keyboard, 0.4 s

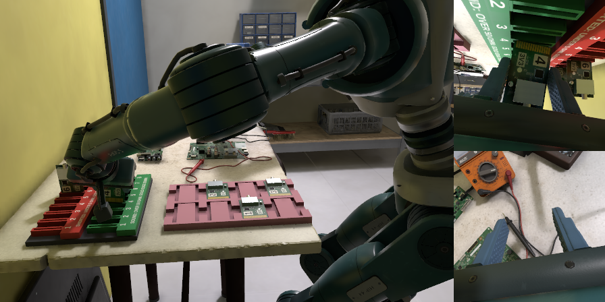R -21 274 1257, -56 72 41, 61 2 80, 58. L -243 331 738, -12 64 76, -99 -12 -6, 49. Base. Camera 1116, -1 33 94, 100 2 0

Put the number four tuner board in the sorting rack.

L> a2 f8 l5 x10
